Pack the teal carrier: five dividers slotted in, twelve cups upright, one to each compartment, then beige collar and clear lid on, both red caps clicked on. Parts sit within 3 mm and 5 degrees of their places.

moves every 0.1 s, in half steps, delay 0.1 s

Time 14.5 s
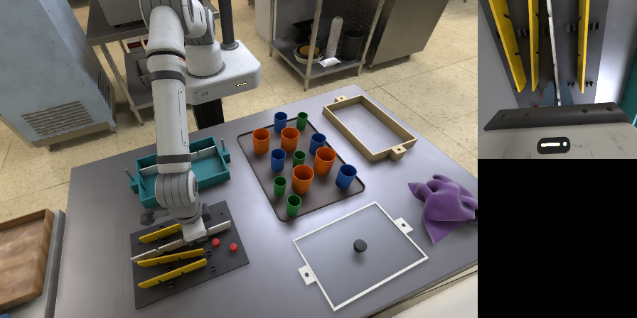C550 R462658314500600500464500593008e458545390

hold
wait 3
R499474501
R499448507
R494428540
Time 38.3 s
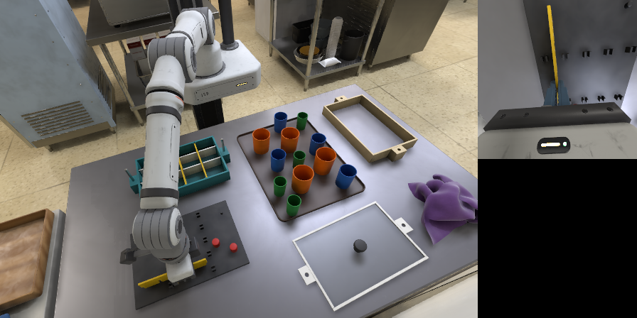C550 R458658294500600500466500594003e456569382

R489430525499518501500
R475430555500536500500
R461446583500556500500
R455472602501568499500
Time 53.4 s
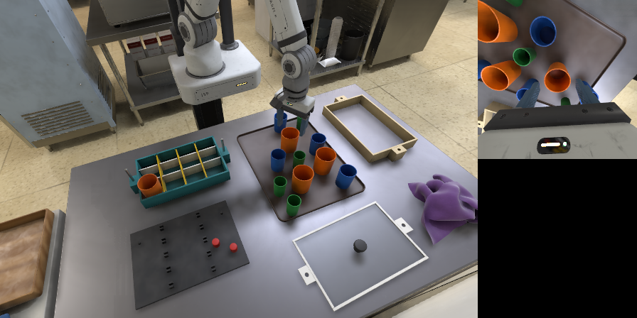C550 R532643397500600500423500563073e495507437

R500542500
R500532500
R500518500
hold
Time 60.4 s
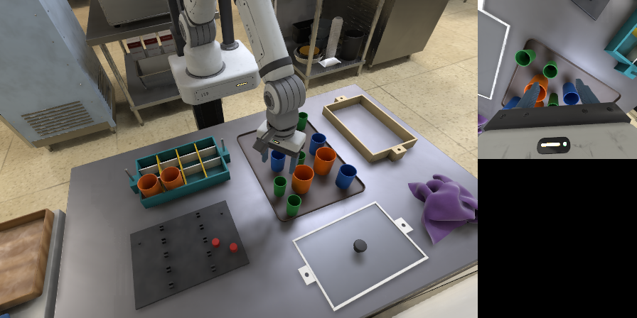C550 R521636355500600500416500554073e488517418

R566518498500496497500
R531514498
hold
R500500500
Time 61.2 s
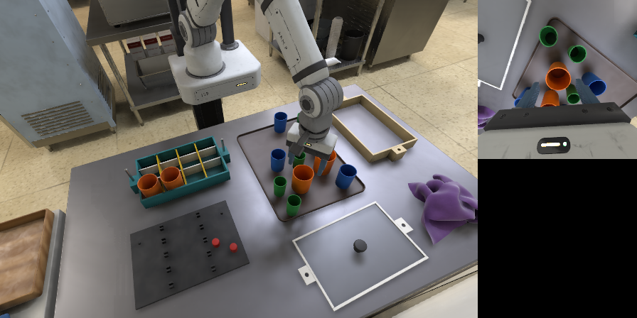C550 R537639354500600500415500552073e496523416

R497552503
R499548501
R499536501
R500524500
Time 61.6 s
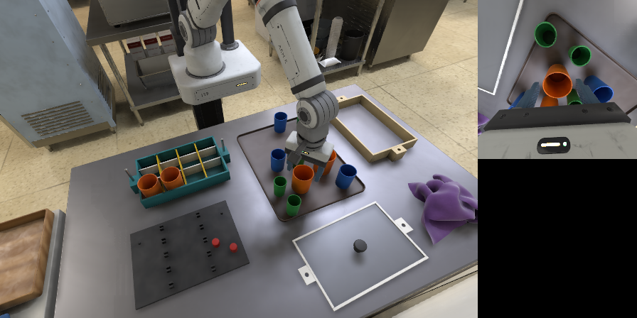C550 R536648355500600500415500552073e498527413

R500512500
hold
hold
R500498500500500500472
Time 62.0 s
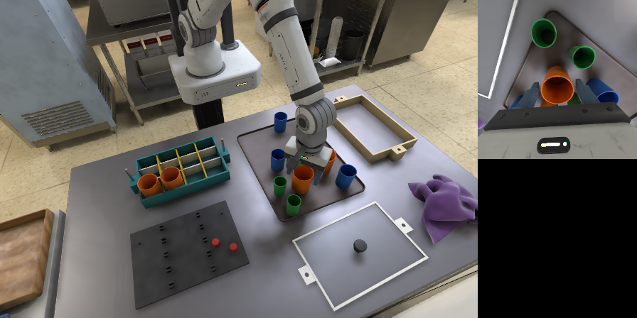C550 R536651355500600500415500552073e498529412

hold
hold
hold
hold
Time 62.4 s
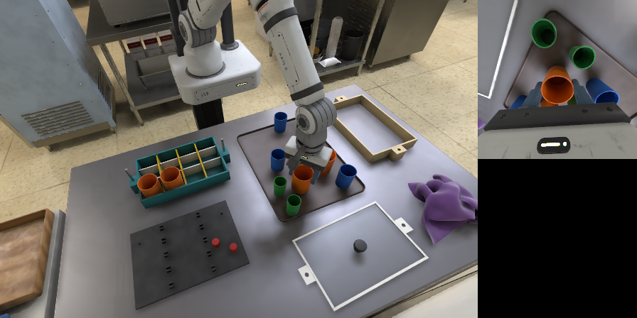C550 R536651355500600500415500552057e498529412

hold
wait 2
R500474500
R499444501
R486410504
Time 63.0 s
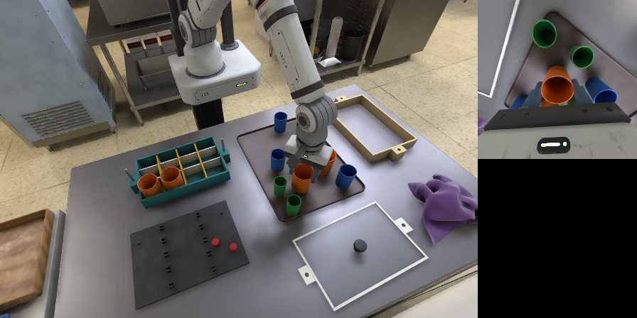C550 R536648355500600500415500552057e498528413

R465400506
R418426507
R375468514
R349496518
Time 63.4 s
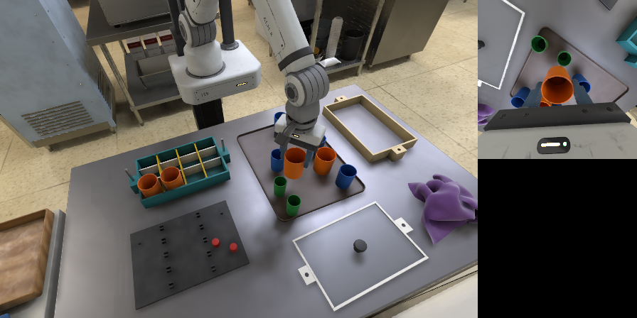C550 R525632356501600500415500552057e490517419

R347500519
R349500518
R348500517
R348500517
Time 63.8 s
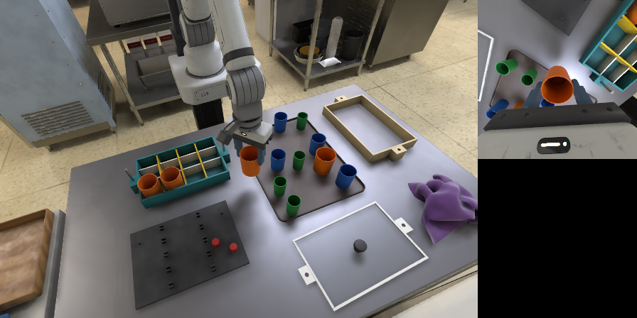C550 R495632359501600500415501552057e475509422

R349500518500500503500
R352504518
R362510516
R397524510
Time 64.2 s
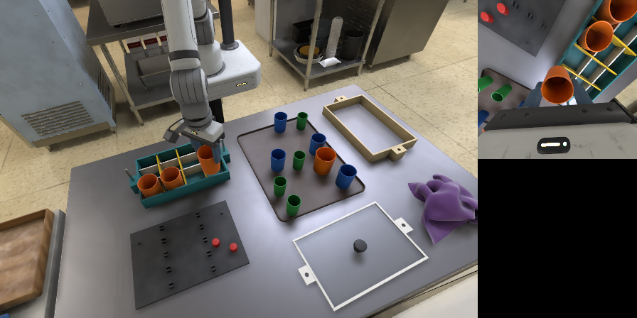C550 R465633363501600500415501552057e461505425

R437534508
R473528503
hold
R499500499
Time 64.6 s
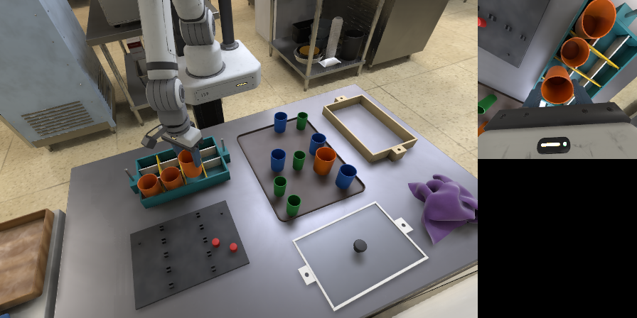C550 R453638364500600500415500552057e454506423

hold
hold
R500518500
R500536500
R500548500
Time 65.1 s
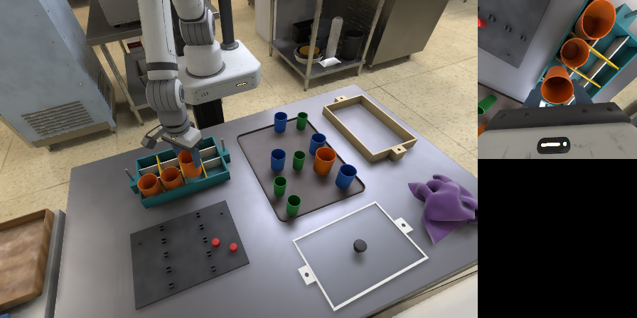C550 R453639364500600500415500552057e454507422

R500546500499500499500
R500538503
R501530501
R500520500
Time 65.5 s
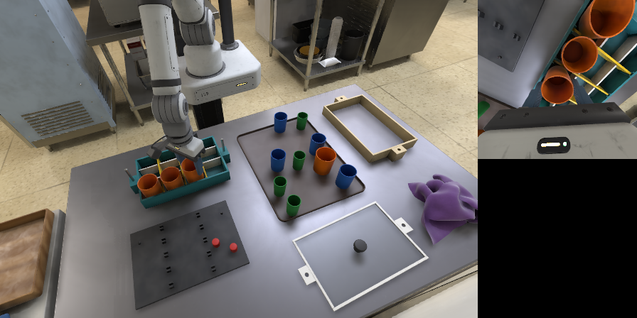C550 R453648364501600500415501552057e453512416

R500512500500500500510
hold
hold
hold
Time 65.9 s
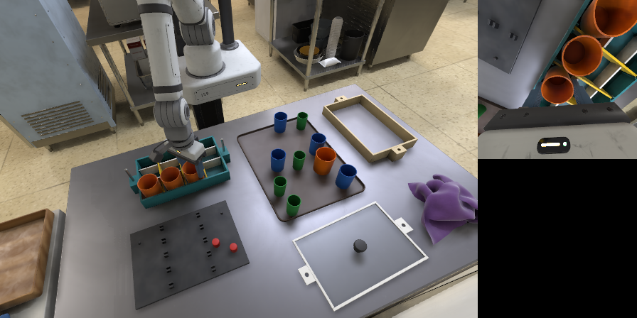C550 R453651364501600500415501552057e453513414

hold
R500500500
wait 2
R500474500
R504448501
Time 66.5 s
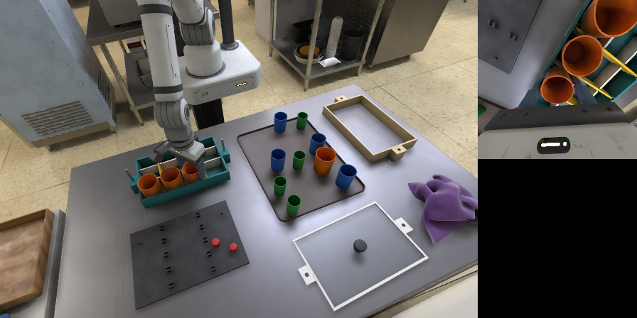C550 R453651364501600500415501552067e453513414

R534430504
R573432506500498500506
R612456506501496501500
R635482508501494501500
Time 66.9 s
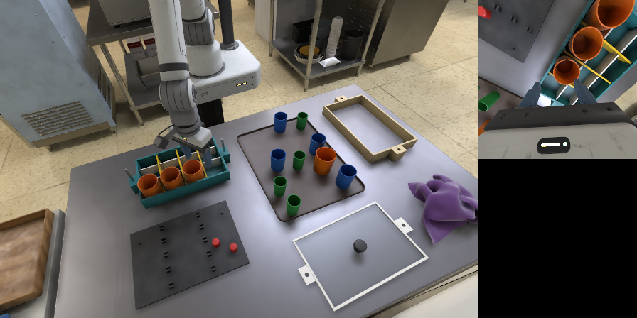C550 R462638364500600499414501551067e457507422

R646498510501494499500
R648500509500494497500
R649500510500494497500
R649502510500494500500
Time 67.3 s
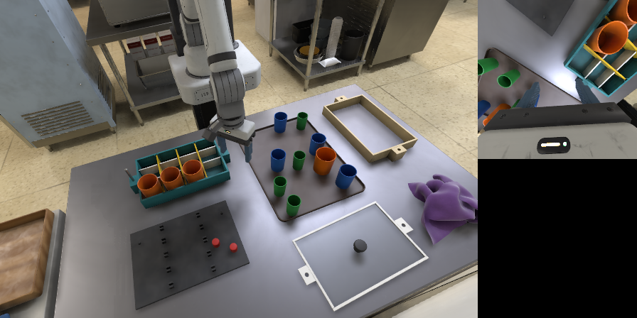C550 R491637367500600500412500548073e471507424

R651500509
R651500509501496499500
R651500509500494497500
R648502509500494497500
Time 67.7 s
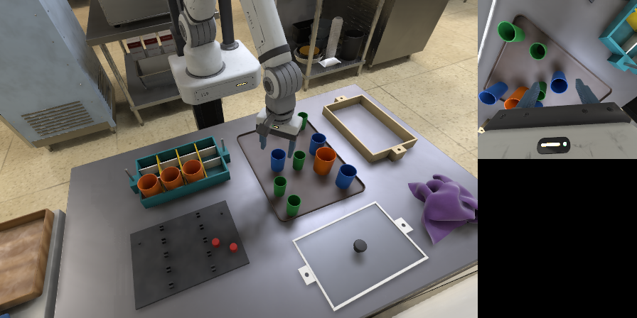C550 R522637369499600500411499545073e486511425

R645502509501494499500
R635502508
R607508507499496499500
R572514503
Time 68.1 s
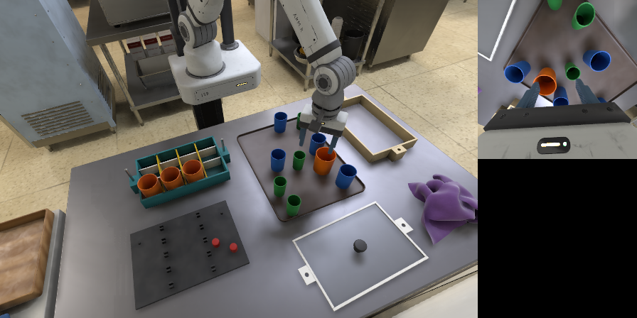C550 R550637371499600500409499542073e501518425

R536510502
R513506501501500499500
hold
hold
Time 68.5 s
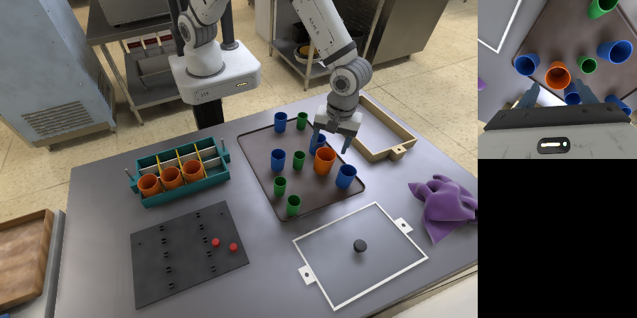C550 R556639372500600500409500541073e506522425

hold
R499518499
R499538499
R497552500
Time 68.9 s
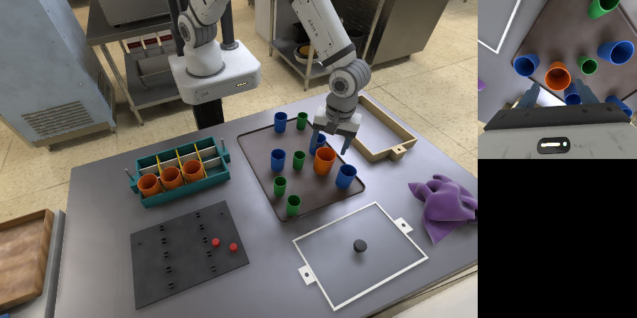C550 R556641372500600500409500541073e506523425

R499548501
R499536501
R500524500
R500512500
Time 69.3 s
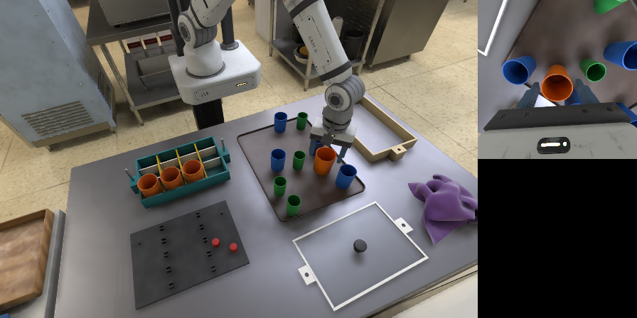C550 R556650372500600500409500541073e509527422

R500504500
hold
R500500500500500500472
hold
hold
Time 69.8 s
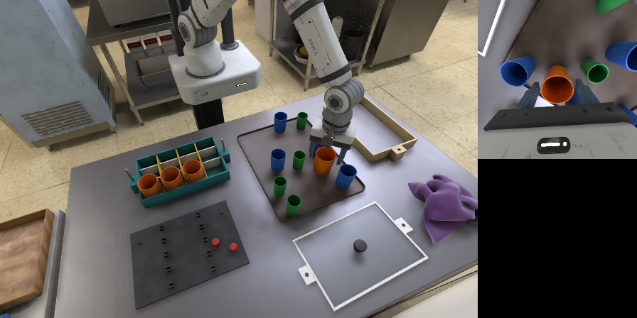C550 R556651372500600500409500541073e509528421

hold
hold
hold
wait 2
R500476500
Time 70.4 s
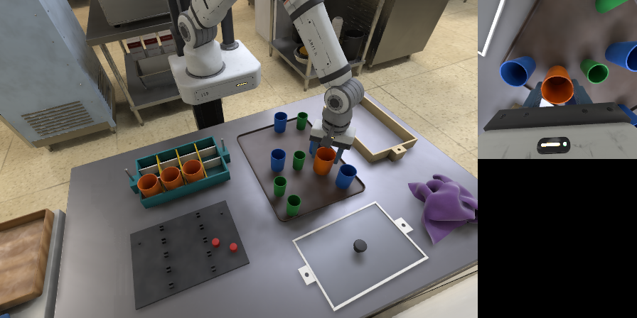C550 R556651372500600500409500541056e509528421

R497452500
R483422501
R462410501
R423422499
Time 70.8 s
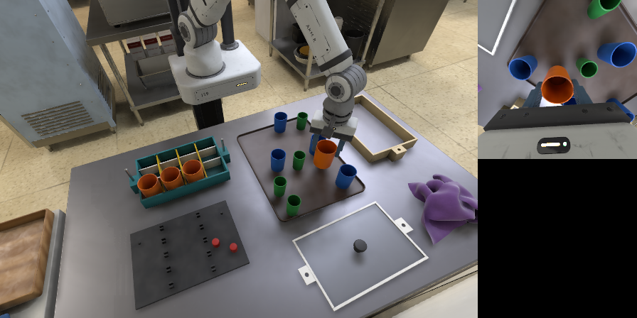C550 R554640372500600500409500541056e507524424

R389448498
R368474498
R364488499
R363498501
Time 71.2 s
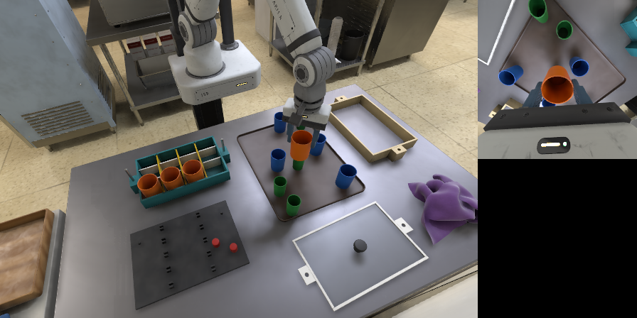C550 R532631371501600500409501541056e493512428

R363500501
R361500499
R362500498
R362500498
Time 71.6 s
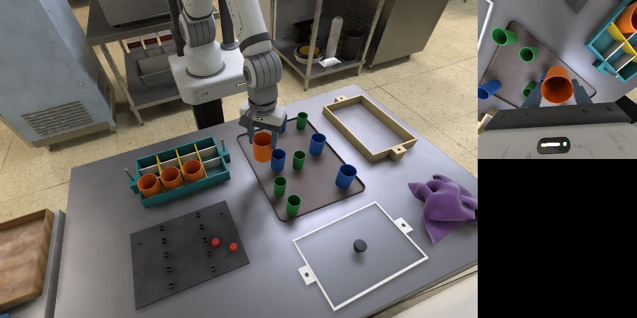C550 R504631371501600500409501541056e479505429

R364502499
R371510500
R382520500
R418532499
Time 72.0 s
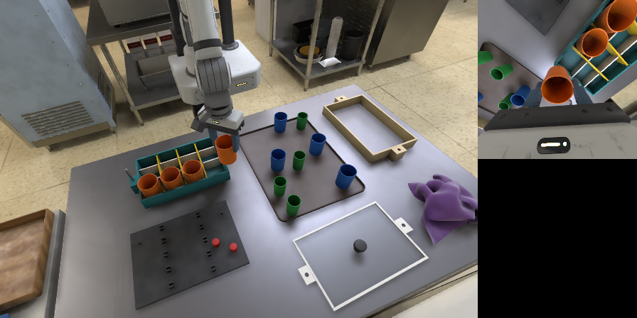C550 R478632370501600500409501541056e466502430

R453538498
R483530498
R493512499
hold
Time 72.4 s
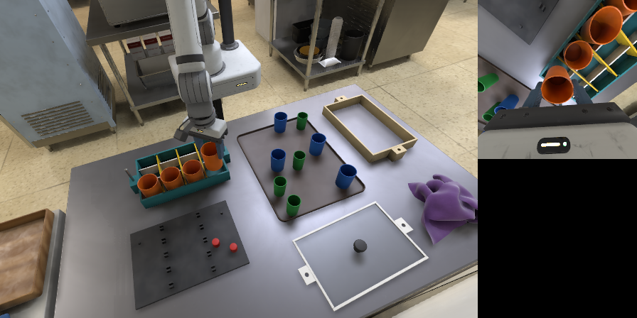C550 R469638370500600500409500541056e462505426

hold
hold
R500518500
R500534503
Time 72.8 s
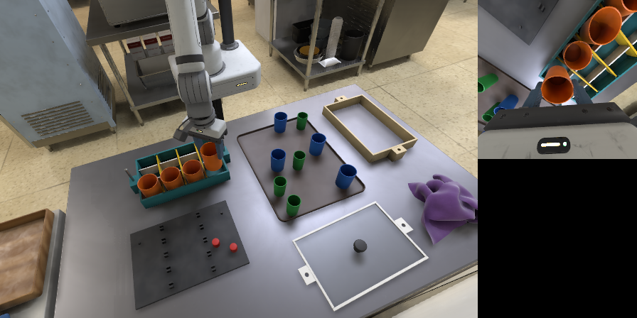C550 R469638370500600500409500541056e461505425

R500546503
R500546500
R500538500
R500530500
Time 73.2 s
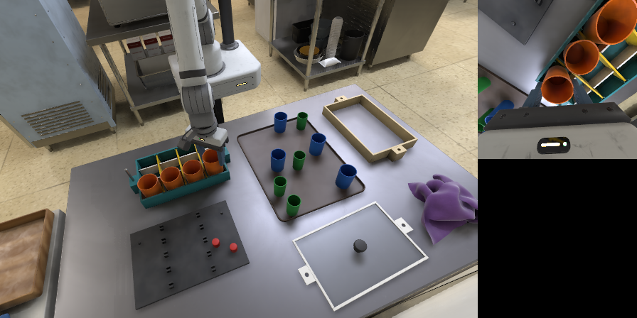C550 R469647370500600500409500541056e462509420

R500518500
R499512501500500500510
R500504500
R500502500
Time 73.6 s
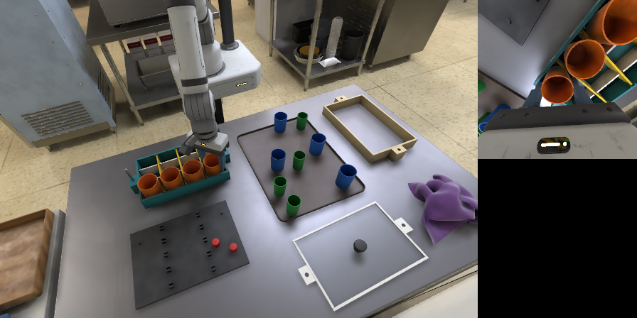C550 R469651370500600500409500541059e462511417

hold
hold
hold
R500474500
R504448501
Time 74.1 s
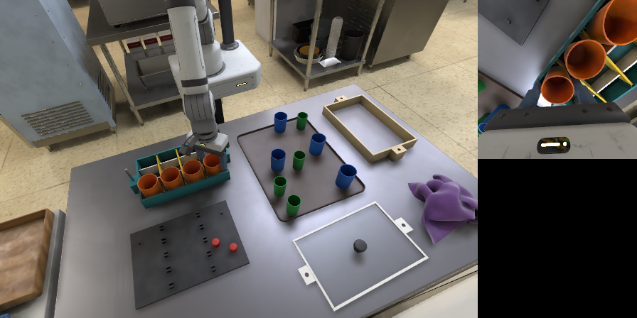C550 R469651370500600500409500541066e462512416

R519420503
R541416505500500500495
R583440507
R622476510
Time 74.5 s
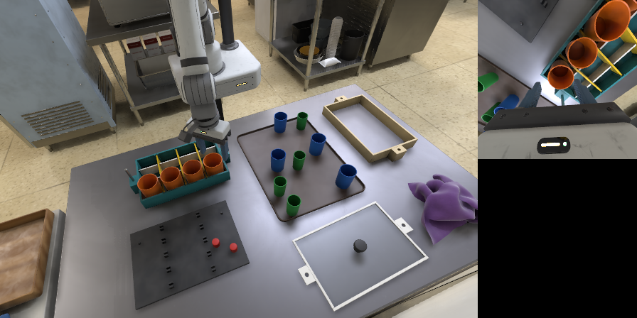C550 R472637370500600500409500541066e463505426

R645498512
R648502512
R641506513
R630512511
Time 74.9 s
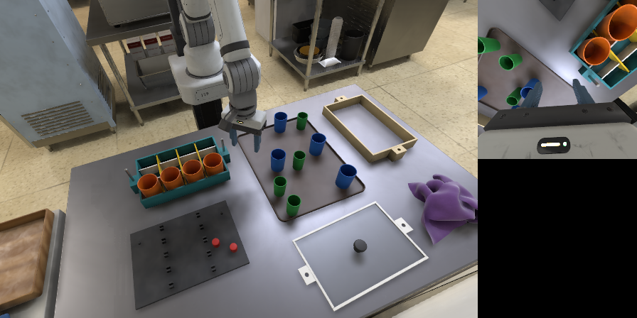C550 R499634373500600500409500541061e476505429

R595526507
R557536505
R524528503
R510512501
